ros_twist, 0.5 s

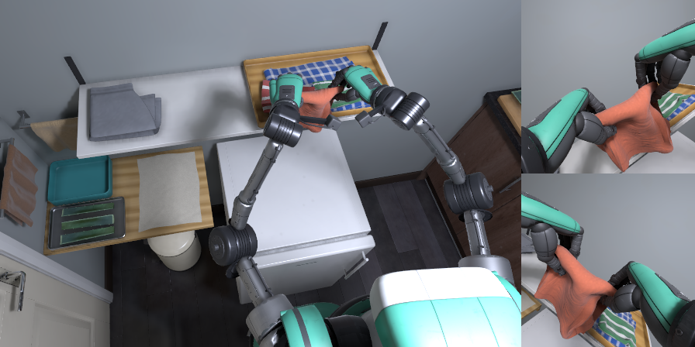R 585 -3 650, 43 29 -86, 84 21 49, 2, tips 15 37 125, 22 55 127, 3 54 126, -12 47 122, -28 48 109. L 585 99 651, 44 -26 -86, -85 16 -49, 3, tips 14 -31 125, 19 -50 125, 4 -49 127, -12 -47 122, -28 -59 109. Base. Camera 18 328 1360, 45 -12 -88, -19 -98 4

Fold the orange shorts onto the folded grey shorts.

right_twist: {linear: {x: 0.072, y: -0.036, z: 0.020}, angular: {x: 0.00, y: -0.15, z: 0.00}}
right_gripper: {position: 0.000}
right_thumb: {thumb_x: 0.000, thumb_y: 0.000, thumb_z: 0.000}
right_index: {index_x: 0.000, index_y: 0.000, index_z: 0.000}
right_middle: {middle_x: 0.000, middle_y: 0.000, middle_z: 0.000}
right_ring: {ring_x: 0.000, ring_y: 0.000, ring_z: 0.000}
right_little: {little_x: 0.000, little_y: 0.000, little_z: 0.000}
left_twist: {linear: {x: 0.071, y: -0.037, z: 0.022}, angular: {x: 0.00, y: -0.17, z: 0.01}}
left_gripper: {position: 0.000}
left_thumb: {thumb_x: 0.000, thumb_y: 0.000, thumb_z: 0.000}
left_index: {index_x: 0.000, index_y: 0.000, index_z: 0.000}
left_middle: {middle_x: 0.000, middle_y: 0.000, middle_z: 0.000}
left_ring: {ring_x: 0.000, ring_y: 0.000, ring_z: 0.000}
left_little: {little_x: -0.001, little_y: -0.002, little_z: 0.000}
cmd_vel: {linear: {x: 0.000, y: 0.000}, angular: {z: 0.000}}
